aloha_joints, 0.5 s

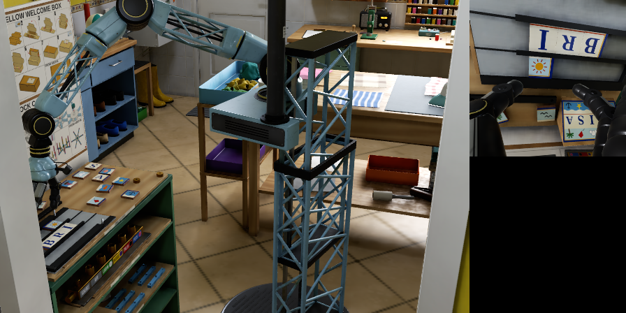R joints -38 63 27 81 -29 39 -37, 502 668 86, -4 12 -99, -34 93 12, 83, tips 0 -54 176, 30 123 159, 0 52 178, -30 125 157. Torso joints 688. Base. Camera -979 1643 978, 55 -74 -40, -80 -59 -1
[-0.658, 1.097, 0.477, 1.408, -0.511, 0.683, -0.647, 0.54, 0.000, -0.054, 0.176, 0.030, 0.123, 0.159, 0.000, 0.052, 0.178, -0.030, 0.125, 0.157, 0.688, 0.000, 0.000, 0.000]

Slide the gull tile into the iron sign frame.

[-0.651, 1.144, 0.508, 1.301, -0.522, 0.762, -0.754, 0.82, 0.000, -0.076, 0.176, 0.030, 0.126, 0.157, 0.000, 0.075, 0.178, -0.030, 0.124, 0.157, 0.688, 0.000, 0.000, 0.000]
